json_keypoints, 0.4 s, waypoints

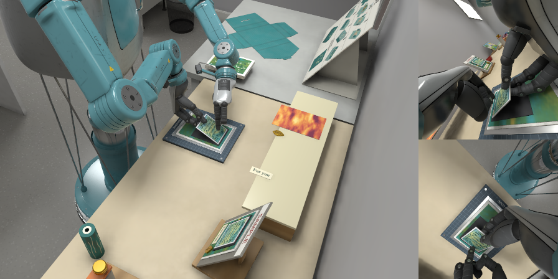R 364 -166 49, 82 -30 -48, -45 17 -88, 0, tips 15 41 125, 24 53 126, 6 54 126. L 418 -178 47, 3 -40 -91, -7 91 -40, 0, tips 21 -44 80, 17 -48 124, 6 -43 74. Base. Camera 441 -908 764, -5 68 -73, 99 10 3
{"right": {"points": [265.0, -129.3, 106.0, 368.5, -167.4, 57.5, 359.5, -164.0, 39.9], "thumb": [15.2, 40.8, 124.9], "index": [24.0, 53.3, 125.8], "middle": [6.4, 53.8, 125.7]}, "left": {"points": [413.8, -129.9, 156.4, 417.0, -169.2, 42.6, 418.4, -187.4, 50.7], "thumb": [21.1, -43.7, 80.4], "index": [17.4, -47.9, 124.1], "middle": [6.1, -43.3, 74.1]}, "base": [0.0, 0.0, 0.000]}

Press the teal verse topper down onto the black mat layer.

{"right": {"points": [264.8, -129.0, 105.9, 368.2, -167.2, 57.4, 359.3, -163.8, 39.8], "thumb": [15.0, 41.9, 124.8], "index": [24.5, 52.7, 125.7], "middle": [5.8, 52.7, 125.5]}, "left": {"points": [412.8, -131.9, 138.9, 416.3, -171.3, 25.1, 417.7, -189.5, 33.2], "thumb": [21.2, -44.5, 80.8], "index": [16.3, -51.9, 126.1], "middle": [5.7, -43.7, 74.2]}, "base": [0.1, -0.1, 0.000]}
